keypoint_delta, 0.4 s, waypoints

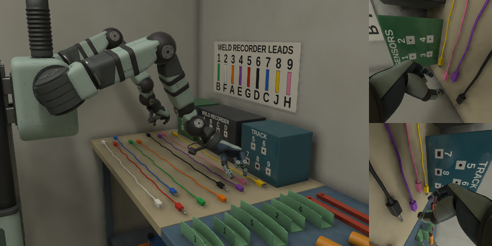R 169 418 1018, 28 77 -57, 89 1 45, 24, tips 13 14 105, 13 64 105, 5 37 62, -9 34 55. L -118 391 1586, -28 78 56, -89 0 -45, 24, tips 13 -14 104, 13 -64 105, 5 -36 62, -9 -34 56. Base. Camera 466, 0 24 97, 100 0 0

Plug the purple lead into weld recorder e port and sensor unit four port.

R501503500494501498502502502t500500500i500500500m500500499r500499500 L498526506494497502503497506t500500500i500500500m500500499r500500500 B500500500
